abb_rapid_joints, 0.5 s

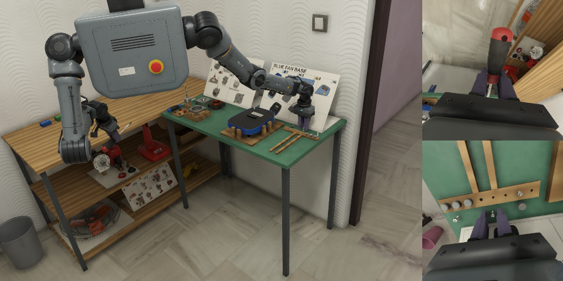R joints 25 29 59 31 21 -67 -29, 309 -724 25, -1 0 -100, 82 58 -1, 22. L joints -31 4 7 126 -43 -68 -4, 311 224 144, 37 -11 -92, 67 72 18, 27. Torso joints 603. Base. Camera -1210 -113 933, 86 -7 -51, -14 -98 -11
T_ROB_R: MoveAbsJ [24.9,29.3,59.4,31.4,21.4,-67.2,-28.5], vmax, fine, tool0;
T_ROB_R: g_MoveTo 21.9;
T_ROB_L: MoveAbsJ [-31.5,4.0,7.4,126.4,-42.9,-68.2,-4.4], vmax, fine, tool0;
T_ROB_L: g_MoveTo 26.6;
Set_torso [603.3];
Set_base [0.0,0.0,0.0];

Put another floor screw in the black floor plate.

T_ROB_R: MoveAbsJ [24.2,28.3,59.2,34.5,22.5,-69.2,-29.4], vmax, fine, tool0;
T_ROB_R: g_MoveTo 0.0;
T_ROB_L: MoveAbsJ [-31.5,4.0,7.5,126.4,-43.0,-68.2,-4.4], vmax, fine, tool0;
T_ROB_L: g_MoveTo 0.0;
Set_base [-0.1,0.1,0.0];
